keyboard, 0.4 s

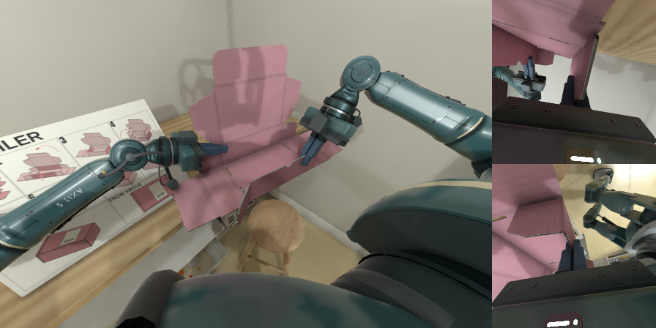R 150 276 323, -40 88 -25, 53 0 -85, 3. L -66 268 365, 81 29 50, -53 2 85, 2. Base. Head -25 42. Camera 1242, 0 67 74, 100 0 0

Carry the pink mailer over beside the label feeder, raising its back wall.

R> x3 L> x2 B -14 47 1.9
